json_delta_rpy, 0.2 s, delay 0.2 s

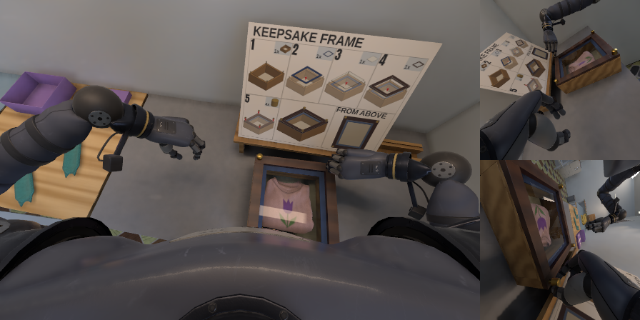R 327 -277 900, 56 12 -82, -15 99 3, 4, tips 15 34 125, 16 61 125, 7 44 67, -10 42 59, -22 41 54. L 333 143 951, -1 0 -100, -15 99 0, 28, tips 15 -25 125, 23 -68 126, 6 -68 126, -10 -41 66, -21 -39 60. Base. Head 0 66. Camera 110 0 1418, 41 0 -91, 0 -100 0

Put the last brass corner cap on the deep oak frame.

{"right": {"position": {"x": 0.5, "y": -0.1, "z": -2.1}, "grip": 0.00}, "left": {"grip": 0.30}}
